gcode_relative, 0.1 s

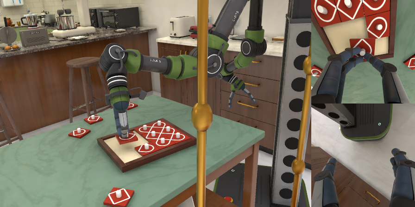R 128 -355 611, -29 33 -90, 96 9 -28, 126, tips 0 -75 146, 12 74 147, -12 74 147. L 436 647 888, 1 -1 -100, -55 84 -1, 2, tips 0 9 146, 12 -13 147, -12 -6 146. Base. Camera 49 1359 1293, 33 -87 -36, -94 -33 -7

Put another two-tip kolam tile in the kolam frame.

T2 G91 G1 X-5.3 Y9.0 Z-5.7 A-0.2 B-0.1 C1.9 S0.0
